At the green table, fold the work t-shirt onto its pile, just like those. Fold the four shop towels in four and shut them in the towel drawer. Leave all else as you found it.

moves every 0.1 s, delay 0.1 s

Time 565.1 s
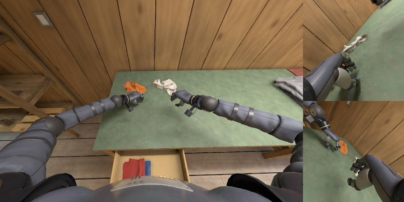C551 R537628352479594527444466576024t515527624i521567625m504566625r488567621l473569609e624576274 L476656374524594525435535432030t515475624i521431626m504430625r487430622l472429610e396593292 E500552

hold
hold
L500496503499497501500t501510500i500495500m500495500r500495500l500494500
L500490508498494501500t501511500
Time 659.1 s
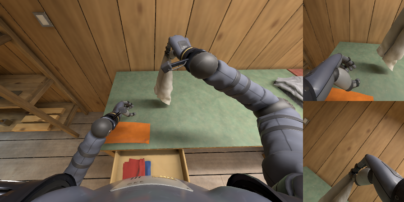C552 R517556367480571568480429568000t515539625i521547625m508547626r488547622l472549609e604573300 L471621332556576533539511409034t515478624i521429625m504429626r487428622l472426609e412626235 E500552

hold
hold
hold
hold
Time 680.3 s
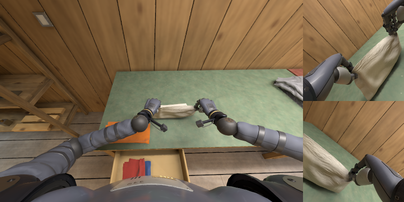C552 R568629340495588547491453588000t515540625i521548625m508549627r488547622l472549609e634569252 L508629339520588543463548420000t514460625i521450626m508452625r487453622l473451610e414616278 E500552

R503523473 L499522474499503500500
R503523473499499499500 L499522473499503500500e490505481
R503522473 L499522473500503500500e490504481
R503522473499499499500 L499522472500503500500e491505480
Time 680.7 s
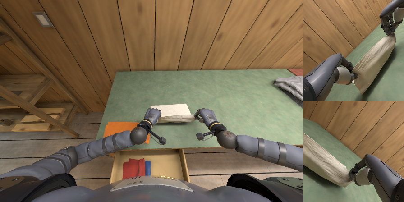C552 R569637330494588547490452587000t515540625i521548625m508549627r488547622l472549609e634569248 L509638328521588542460547421000t514460625i521450626m508452625r487453622l473451610e411619270 E500552

R503522472e501499496 L499521472499503500500
R503522472499499500500 L499520472499503500500
R503521472 L499519472
R503521471499499499500 L499519471500502499500
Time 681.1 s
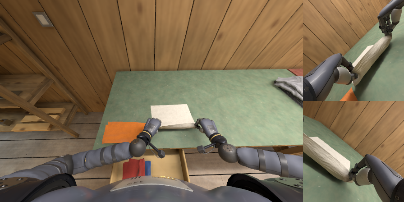C552 R569646318493588547489452587000t515540625i521548625m508549627r488547622l472549609e635569245 L509646317522588541457547423000t514460624i521450626m508452625r487453622l473451610e408621262 E500552

R503519471 L499518470500502499500
R503516472 L499515472500503500500
R503512475499499499500 L499511475e494499486
R503509481 L498508481499502500500
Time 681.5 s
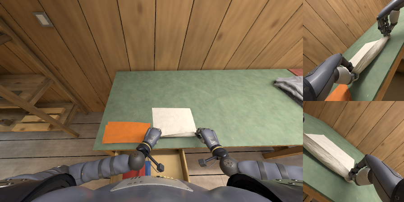C551 R569652307493588547488452587000t515540625i521548625m508549627r488547622l472549609e634571243 L509652306524588541455547424000t514460624i521450626m508452625r487453622l473451610e407622253 E500552

R503507486 L498506486
L499503492
L499501496
R502502499
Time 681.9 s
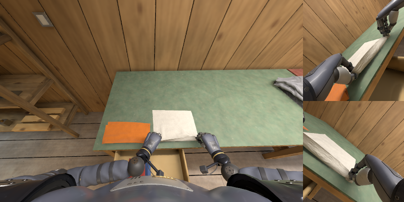C551 R569654302493588547488452587000t515540625i521548625m508549627r488547622l472549609e634571242 L509654301524588540454547425000t514460624i521450626m508452625r487453622l473451610e406623250 E500552

hold
R502501499 L498500500
R502497501 L498495502498499501500
R502491505 L498489506497498502500
R503485511 L498482512495496503500
R503482515498500499500 L498479517493495503500
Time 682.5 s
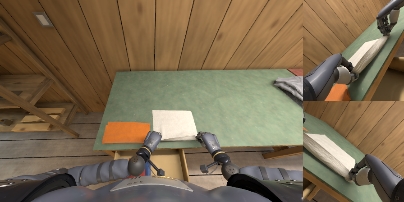C551 R569652303493588547488453587000t515540625i521548625m508549627r488547622l472549609e635570242 L509652302522589539455545423000t514460624i521450626m508452626r487453622l473451610e407623251 E500552

R503482517 L498479520491495504500
R502483519498499499500 L498480522490494505500
R502484521498500498500 L498482523490494505500e518499528
R503486523 L498484524490495504500
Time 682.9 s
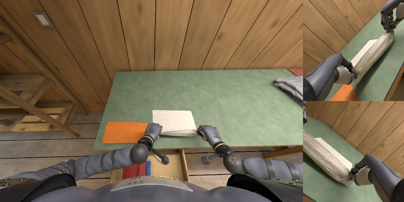C552 R569644310492589545488454588000t515540625i521548625m508549627r488547622l472549609e636565242 L509644310514594530459533415000t514460624i521450626m508451626r487454622l473451610e413624259 E500552

R502488524498500499500 L497486526490495504500
R502489524498500499500 L497488528490495504500
R502491525498501499500 L497491529489494504500
R502495526 L497494529488494504500
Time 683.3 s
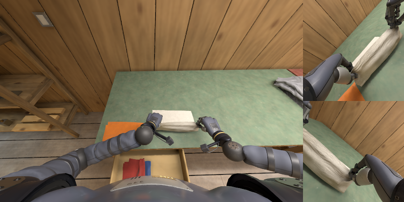C552 R569639320493590543488456589000t515540625i521548625m508549627r488547622l472549609e636564244 L508638320507598517464518409000t515459624i521449626m508451626r487454622l473451610e421622271 E500552

R502500526498501499500 L497499529488494504500
R502505526498502499500 L497503530488494504500
R501510526 L497508529488494504500
R501513524499501499500 L497511528488493503500
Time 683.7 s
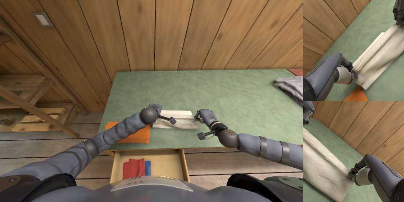C552 R569638332494591542490458590000t515540624i521548625m508549627r488547622l472549609e634570249 L507638333499600498472498404000t515459624i521449626m508451626r487454622l473451610e432619282 E500552

R502515523499502498500 L497514527488493502500e514491517
R502516521 L497516525488494502500
R501518519499501499500e492515513 L497518524489494502500
R502519517499501499500e492514512 L497520522489494502500
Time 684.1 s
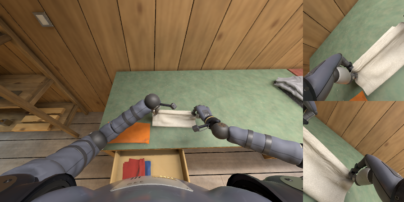C552 R569643341496591541491459591000t515540624i521548625m508549627r488547622l472549609e631576253 L507643342496598483480483404000t515458624i521448626m508451627r487453622l473451610e437616287 E500552

R502519514500501499500e492514510 L497520519491495501500
R502518511500501499500 L497518515493496501500
R502515507 L497515510494497500500
R502511504499501499500 L497511506496497500500
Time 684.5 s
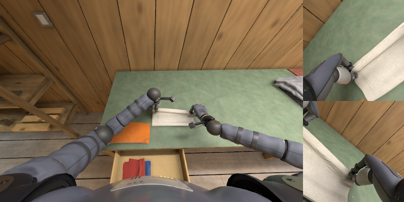C552 R568650347496591541492459591000t515540624i521548625m508549627r488547622l472549609e628582257 L507651349495595470487469406000t516458624i521448626m508451627r487453622l473451610e443612292 E500552

L498506503
R503503500
R503502500500500499500
hold
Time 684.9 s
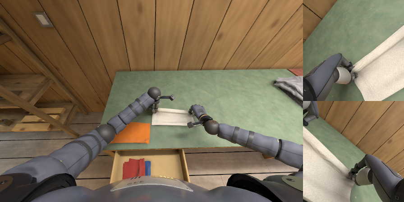C552 R568653348497591541493459591000t515540624i521548625m508549627r488547622l472549609e627584258 L507653351496594466489466407000t516458624i521448626m508451627r487454622l473451610e445612293 E500552

hold
Rt504533484 L497502500t504468483i498521490r500499500
R503502499t503523490i499492497m497494495r500505500l499504500 L497503501t502478489i499514494m497506495r500495500l499495500
R503503500t501502498i500505500m497506498r500510500l499510501 L497503501t500498497i500497499m497494498r500488500l498487501
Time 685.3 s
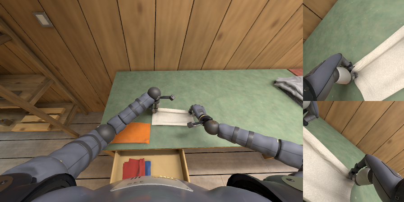C552 R568653348497591541493459591000t515540625i521548625m508549627r488547622l472549609e627584258 L507653351496594467489466406000t516458624i521448626m508450627r487453622l473451610e445612293 E500552

R504504501t500487500i500516500m497514498r499521502l499518501 L497503501t499513500i499489499m497489498r500484501l499480501
Rt500485500i499517500m498513499r500516501l500513500 L497503501t498517501i498486500m498485500r501489500l500486500
R501503500t500485500i499517499m498513499r500510499l501506499 Lt498518502i498488499m499486500r500492499l501493499
Rt500494500i499507500m499506500l501504499 L499501500t500507501i500494500m499493500r500494499l501498499
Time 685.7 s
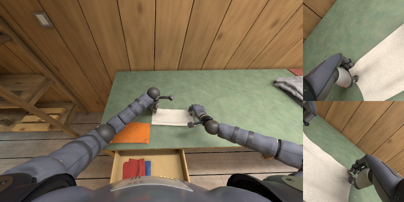C552 R570654349497591541493459591018t515530624i521563625m504563625r487566623l472565610e627584258 L506654352496594466490466406018t515469624i521436626m504437625r488438622l472433610e444612292 E500552

Rt500499500i500501500 L500501500t500501500i500500499
L500501500m500501500
Rt500503500i500501500r500497500l500499500 Li500501500
Rt501507499i500499500m500499500r500496500l500497500
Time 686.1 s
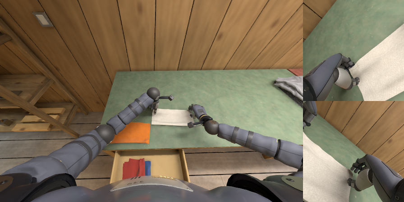C552 R570655349497591541493459591025t515526624i521567625m504567625r487567621l473568609e627585258 L506655352496594466490466406025t515473624i521434625m504433625r487433621l472432609e444612292 E500552

R500500500t501511498i500497499m501498499
Rl500498500
Rt499495501i500500501m500500501r500503500l500503500
Ri500501501m500501501
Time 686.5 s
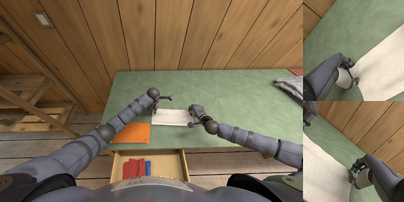C552 R570655349497591541493459591013t516536622i521565624m504565624r487563621l473565609e627585258 L506655352496594466490466407025t515473624i521433625m504434625r487433621l472432609e444612292 E500552

R500500501 L500500501
R502498506499500500500 L499498506501501500500
R505494513498499500500 L498495512502501500500
R507488518496498500500 L497489517504503499500
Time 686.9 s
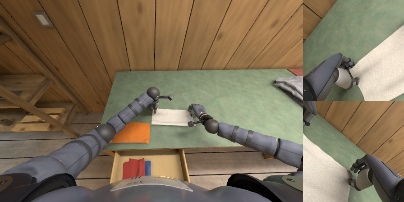C551 R570654351497592540493460591023t514528624i521566625m504566625r487566621l473569609e627585259 L505654354496594467489467406025t515473624i521434625m504434625r487433621l472432609e444611293 E500552

R507484520494495500500 L498484519506505499500
R505482517493491499500 L499482515506508499500
R504482512493488499500 L500482509505509499500
R503483509494486499500 L500483505505510499500
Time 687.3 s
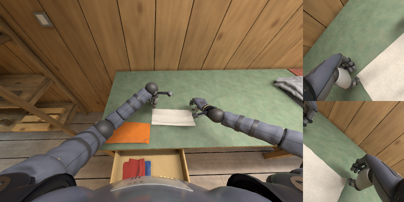C552 R573647358494595530481469593023t514527624i521566625m504566625r487567621l473569609e628576265 L505647361494597476479475406025t515473624i521434625m504434625r487433621l472432609e443608296 E500552

R502485508495485499500 L500485503505510499500
R500488507495485498500 L500487501504511498500
R499489507495486498500 L500489499503512498500
R498490507496486499500e496467523 L500491498503511499500
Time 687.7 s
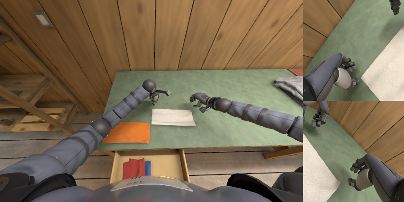C552 R573642361491597522463476590023t514527624i521566625m504566625r487567621l473569609e629568269 L505642362493598482465481408025t515473624i521434625m504434625r487433621l472432609e440607297 E500552

R497491506496487499500 L501492497503511499500
R499492505497489498500e491462525 L502493496502509498500
R500494504498492498500e492473519 L501494496502508499500
R500495504498494498500e494485511 L500495497501506499500e496498499
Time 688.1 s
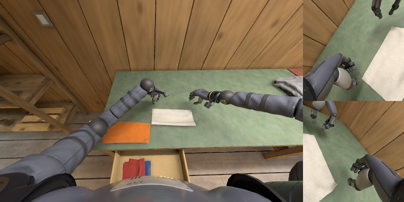C552 R573638363490598516447481583023t514527624i521566625m504566625r487567621l473569609e627553279 L505638361493599487452485414025t515473624i521434625m504434625r487433621l472432609e437607297 E500552

R499496503498494498500 L502495496501506499500e495498501
R499496503498493499500 L502497496501506499500
R497495503497490499500 L502494494502509499500
R495493504497486498500 L503493491502513498500
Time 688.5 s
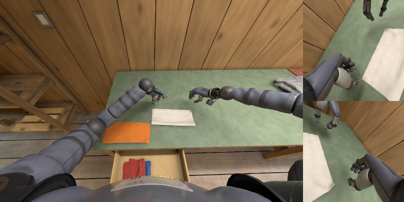C552 R572637364490599513439484578023t514527624i521566625m504566625r487567621l473569609e625552281 L506637359493599490443487419025t515473624i521434625m504434625r487433621l472432609e434607297 E500552

R493493505498484497500 L504494487502515498500
R493493505498484498500 L504494486502515498500
R492494504498485498500 L504495484501515499500
R492495503498486498500 L505496483501515499500
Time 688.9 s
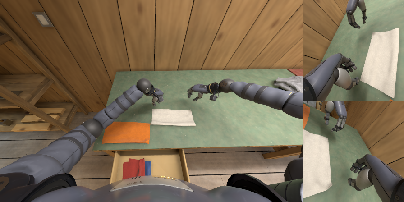C552 R570634366492599507423489563023t514527624i521566625m504566625r487567621l473569609e624557283 L508634354494600495427492432025t515473624i521434625m504434625r487433621l472432609e431607297 E500552

R492497502499487498500 L505497483500514499500
R493498502499488498500 L504498485500512499500
R494499501499491499500 L503499488500509499500
R496500501500494499500 L502500491500506499500
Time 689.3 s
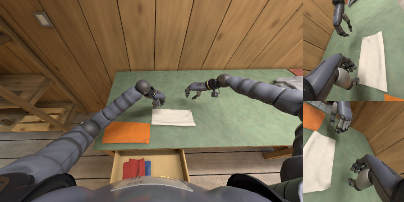C552 R566633367493600504412493548023t514527624i521566625m504566625r487567621l473569609e620559288 L510633347494600496415493448025t515473624i521434625m504434625r487433621l472432609e429607296 E500552

R498501500 L501500495500503500500
hold
hold
hold
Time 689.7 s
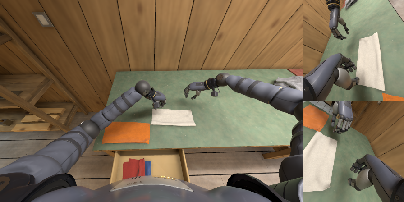C552 R566633367494600503411493544023t514527624i521566625m504566625r487567621l473569609e619560289 L510633346494600497413493451025t515473624i521434625m504434625r487433621l472432609e428607296 E500552

R500500494500499500500t501492500i500508500m500508500r500508500l500508500 L502500502500502499500t500509500i500491500m500491500r500491500l500491500
R499500486500497499500t501490500i500510500m500510500r500510500l500510500 L504500504500504499500t500510500i500490500m500490500r500490500l500490500
R497501479500495498500i500509500 L506501506500506498500r500492500
R496502475500494498500 L508502506501508498500
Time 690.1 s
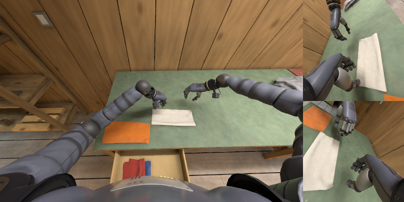C552 R565633363495600503409494542038t515520624i521574626m504574625r487574621l473577609e621559287 L511633347495600497411494454040t515481624i521425625m504426625r487425621l472423610e429607296 E500552

R495503473500493498500 L509503507501508498500
R493504473501493498500 L510504507500508498500
R492505474501493498500 L511505507500509498500
R491506475500493498500e505495493 L511505507500509498500
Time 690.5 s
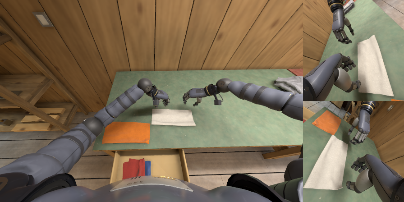C552 R563635352498600504406496533043t515518624i521576626m504576625r487576621l473578609e624559282 L515635350497600498406497466044t515483624i521424625m504424625r487423621l472422609e432605298 E500552

R489506475500493498500 L513506506500509498500
R488507476501493498500 L514508505500509498500
R487508477502493498500 L515508505501508499500
R485509478501492499500 L516509504501508499500
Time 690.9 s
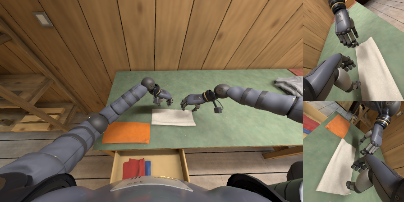C552 R559637342500600506403499523043t515518624i521576626m504576625r487576621l473578609e626557279 L521637352500600498402499479044t515483624i521424625m504424625r487423621l472422609e437604300 E500552

R483510481501492499500 L518510502500509499500
R480511484502492500500 L519511501500508499500
R478511486502493500500 L519510501500507500500
R477510488501494500500 L519510501500507500500e518489506
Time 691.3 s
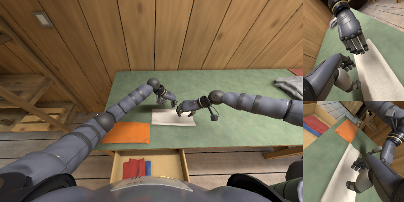C552 R550642334501600508401500510043t515518624i521576626m504576625r487576621l473578609e625560281 L530642353500600498400500492044t515483624i521424625m504424625r487423621l472422609e447601303 E500552

R477510490501494500500 L519510500500506500500e516487508
R478513491501494500500 L517512500501505500500e514487508
R481517493501496500500 L514517500500504500500e514490505
R485520496501497500500 L512520501500503499500e515493502
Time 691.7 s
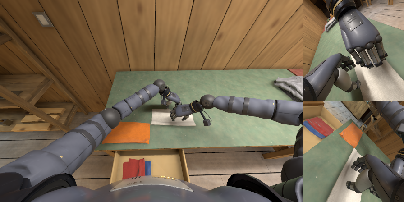C552 R542647330500600510400500503043t515518624i521576626m504576625r487576621l473578609e622562285 L536647353500600498400500499044t515483624i521424625m504424625r487423621l472422609e452597305 E500552

R492521497 L507521500e510496501
R497520499 L503519500e505497501
R499516500 L500516500e503498501
R499511500 L499511500e502499500
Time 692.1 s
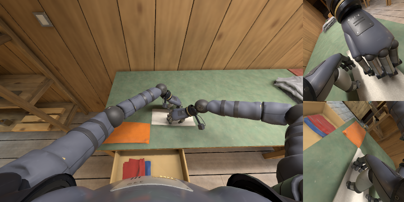C552 R538657329500599510400500501043t515518624i521576626m504576625r487576621l473578609e618567289 L539656354500600498400500501044t515483624i521424625m504424625r487423621l472422609e457594306 E500552

R500505500 L499505500e501499500
hold
L500502500
hold
Rt500505500i500496500m500495500r500496500l500497500 Lt501495500i500504500m500503500r500504500l500503500
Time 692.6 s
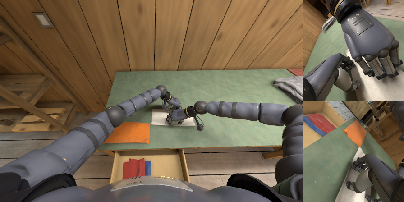C551 R538658330499599510400499501043t515517624i521576625m504576625r487576621l473578609e617568289 L539658354501600498400501501044t515483624i521424625m504424625r487423621l472422609e458594306 E500552

Rt500506500i500495500r500495500l500496500 Li500505500m500504500r500505500l500504500
Rm500495500l500496500 Lt500494500r500505500
Rt500505500i500495500m500495500r500495500l500496500 Lt500495500i500505500m500504500r500505500l500504500
Rt500504500i500495500m500495500r500496500l500496500 Li500505500m500504501r500505500l500504500
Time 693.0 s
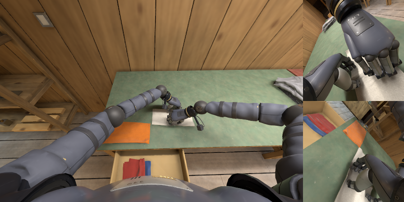C551 R538658330499599510400499501033t515523624i521572625m504570625r487571621l473574609e618568289 L539658354501600498400501501035t515479624i521429625m504428625r487429621l472426609e458594306 E500552

Rt500504500i500495500m500495500r500496500l500495500 Lt500496500i500505500m500504501r500505500l500505500
Rt500504500i500495500m500495500r500496500l500495500 Lt500496500i500505500m500504500r500505500l500505500
Rt500504500i500494500m500495500r500496500l500495500 Lt500496500i500505500m500505500r500505500l500505500
Rt500505500i500494500m500495500r500496500l500495500 Lt500495500i500505500m500505500r500505500l500506500
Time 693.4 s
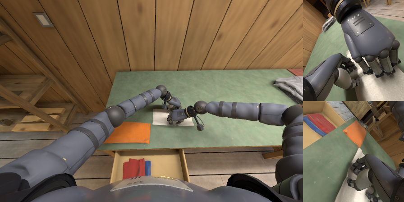C551 R538658330499599510400499501024t515527625i520567626m504564626r487566621l473568609e617568289 L539658354501600498400501501026t515475624i521434626m504433625r487435622l472432610e458594306 E500552

Rt500505500i501494500m500494500r500496500l500495500 Lt500495500i500506500m500505500r500505500l500506500
Rt500505500i501494500m500494500r500496500l500495500 Lt500495500i500506500m500505500r500505500l500506500
Rt500505500i500494500m500494500r500496500l500495500 Lt500495500i500506500m500505500r500505500l501506500
Rt500506500i500494500m500494500r500496500l500495500 Lt500495500i500506500m500505500r500505500l501506500
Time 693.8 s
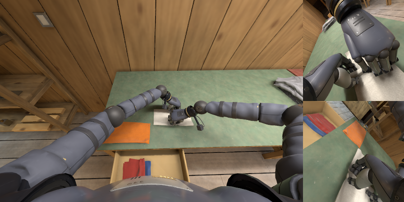C551 R538657330499599510400499501015t515530625i521562626m504558626r487562621l473563609e618568289 L539658354501600498400501501017t515471625i521440626m504439625r487441622l472439610e458594306 E500552

Rt500506499i500493499m500494499r500495500l500495500 Lt500494500i500507500m500505500r500505500l500506500
Rt500506499i500493499m500494499r500495500l500495500 Lt500494499i500507499m500505500r500505500l500506500
Rt500507499i500494499m500494499r500495500l500494500 Lt500493500i500508499m500505500r500505500l500506500
Ri500495500m500494500r500495500l500494500 Lt500493499i500508498m500505500r500505500l500506500
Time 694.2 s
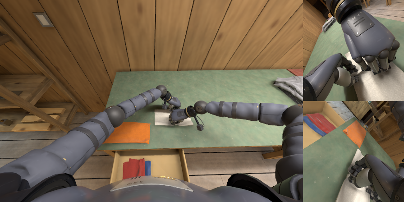C551 R538657330500599510400499501003t514535625i521554625m504552626r487555621l473556610e617568289 L539657354501600498400501501007t514467625i521445627m504445625r487447622l472447610e458594306 E500552

Rt501502500i500495500m500494500r500495500l500494500 Lt501493500i500508498m500505500r500505500
Ri500494499m500498499r500495500l500495500 Lt501498499m500506500r500504500
Rt501505499i500496499m500497498r500495500 Lm500506499
Rt502519494i499492496m500494496 Lt502488497i498507498m500502499
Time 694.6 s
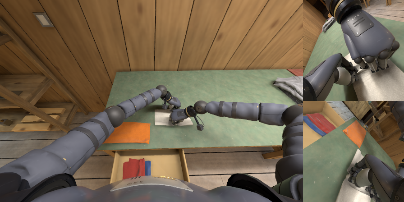C551 R538657330500599511400500501003t514533626i521551626m504551627r487550622l472550610e618568289 L540657354501600498400501501003t514467626i522448626m504449626r487452622l472451610e458594306 E500552

Rt504531488i498486494m501490495 Lt503474492i498512495m501504497
Rt506539482i498481491m501488494 Lt505463484i497518491m501507495
Lt506462482i497521490m501509495
Rt506537482
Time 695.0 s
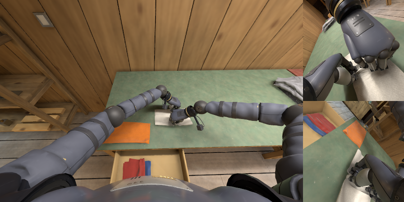C551 R538657330500599511400500501001t513536625i520552626m501551626r487549622l473549610e618568289 L539657354501600498400501501000t514463625i522447626m504448626r487453622l472451610e458594306 E500552

Rm504487494
Rt507537482
Ri500480491
Rm504487493
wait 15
R502497500 L499497501
R502491500 L499491501500499501500e492495505
R501483500500499500500 L499482501e488489509
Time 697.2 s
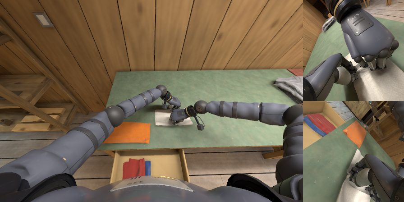C552 R538656330500599510400500501000t513536625i520552626m501550627r487549622l473549610e618567289 L539656354500600498400500501000t514462625i522447626m504448626r487453622l472451610e456593307 E500552

R500477499 L499476500500499500500e487485511
R499474499500499500500 L498474500e487483511
R499475499 L499475499500499500500e488482511
R500475500500499500500 L499475500e489481511
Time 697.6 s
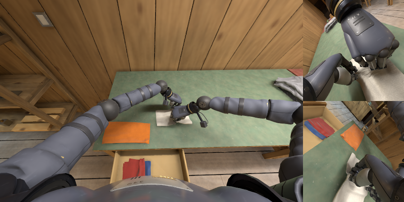C551 R538647330500599511400500499000t513536625i519552626m501550627r487549622l473549610e620563288 L539647354500600499400500499000t514462625i522447626m504448626r487453622l472451610e452588311 E500552

R501475500500499500500 L499475500499499500500e491483509
R501477500 L499477500
R501481499500499500500 L499480500500499500500
R501486500 L499485500
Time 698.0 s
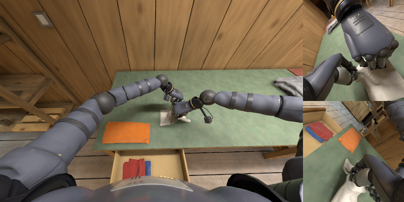C552 R539636329499599511400500498000t513536625i519552626m501550627r487549622l473549610e622558285 L538636354500600498400500498000t514462625i522447626m504448626r487453622l472451610e448581315 E500552

R500490500 L499490500
R500494500 L500495500
hold
hold
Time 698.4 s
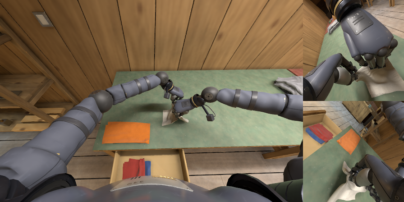C552 R539633329499599511400500497000t513536625i519552626m501550627r487549622l473549610e623557285 L538633354500600499400500497000t514462625i522447626m504448626r487453622l472451610e447579315 E500552

hold
hold
R501494500500500499500e500493501 L501493500500500499500
R502487500500500498500 L502486500500500498500
R503478500500500497500 L502478500500500497500
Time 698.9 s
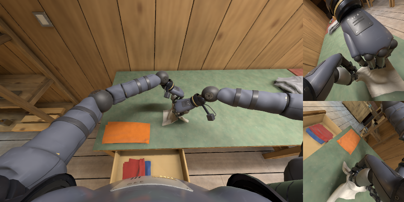C552 R539631330500599511400500497000t513536625i519552626m501550627r487549622l473549610e623555285 L539631354501600499400501497000t514462625i522447626m504448626r487453622l472451610e447579315 E500552

R503474499500500497500 L503475500500500497500
R503474499500500497500 L503474500500500497500
R504478500500500497500 L503477500500500497500
R503483500 L502483501
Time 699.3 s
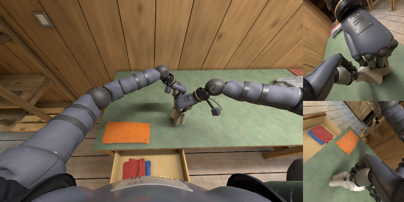C552 R541620330505599511400505497000t513536625i519552626m501550627r487549622l473549610e624550283 L540620354506600499400506497000t514462625i522447626m504448626r487453622l472451610e445575317 E500552

R502488500499500498500 L502489501500500499500
L501494500
hold
hold
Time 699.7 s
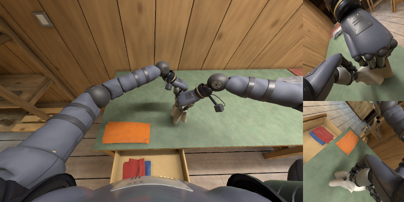C552 R542617330507599510400507497000t513536625i519552626m501550627r487549622l473549610e624549283 L541616354507600499400507497000t514462625i522447626m504448626r487453622l472451610e445574317 E500552

hold
hold
hold
B494500500
